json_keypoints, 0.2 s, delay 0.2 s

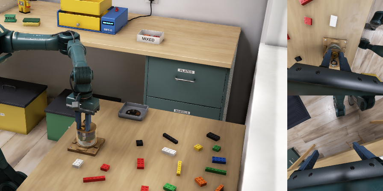R 341 -239 166, 0 0 -100, 0 100 0, 110. L 535 133 104, -1 0 -100, -100 -5 1, 25. Base. Camera 1274 -1007 946, -36 81 -46, 90 43 5
{"right": {"points": [341.3, -238.8, 285.7, 341.4, -303.8, 165.7, 341.4, -173.8, 165.7]}, "left": {"points": [536.0, 132.5, 223.6, 512.7, 131.6, 103.8, 558.0, 134.1, 103.5]}, "base": [0.0, 0.0, 0.000]}

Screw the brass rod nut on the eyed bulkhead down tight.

{"right": {"points": [341.2, -238.9, 285.3, 341.2, -303.9, 165.3, 341.3, -173.9, 165.3]}, "left": {"points": [537.7, 132.7, 223.4, 522.0, 117.5, 103.2, 554.0, 149.6, 103.5]}, "base": [-0.1, 0.1, 0.000]}
